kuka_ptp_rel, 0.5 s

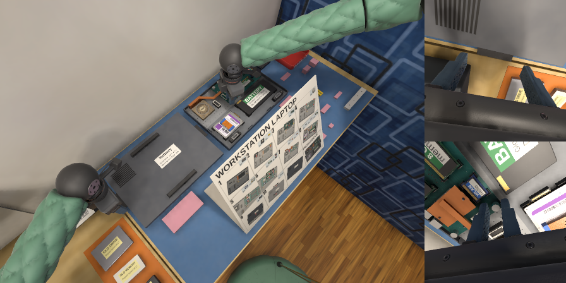R joints 90 59 -118 100 84 -62 156, 741 -424 40, 0 0 -100, -92 40 0, 19. L joints 61 38 -76 104 66 -90 -27, 730 115 67, 0 0 -100, -100 0 0, 80. Torso joints 796. Base. Camera 401 -6 793, 31 -29 -90, -71 -70 -2

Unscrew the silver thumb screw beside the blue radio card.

R: PTP_REL {A1 -0.07, A2 -0.04, A3 0.12, A4 -0.09, A5 0.01, A6 -0.02, A7 0.00}
R: GRIP(0.0)
